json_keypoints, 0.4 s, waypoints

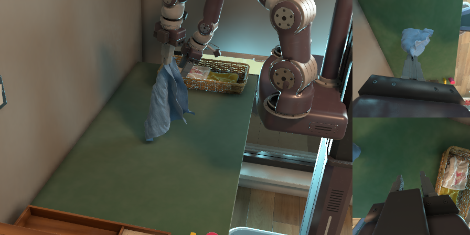R 462 -261 972, 41 -8 -91, 32 -92 22, 46. L 462 8 1133, 11 -5 -99, -91 41 -12, 3. Base. Camera 127 1312 1744, 19 -83 -53, -97 -24 2
{"right": {"points": [412.3, -252.4, 1080.5, 451.4, -231.0, 964.3, 472.5, -291.9, 979.0]}, "left": {"points": [448.4, 13.9, 1252.1, 451.6, 12.6, 1131.6, 472.1, 3.4, 1134.4]}, "base": [0.0, 0.0, 0.000]}

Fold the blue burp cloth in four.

{"right": {"points": [406.9, -231.1, 1073.4, 456.1, -212.6, 960.6, 487.4, -265.5, 984.9]}, "left": {"points": [449.9, 21.4, 1253.6, 454.8, 17.8, 1133.3, 474.2, 13.8, 1135.9]}}
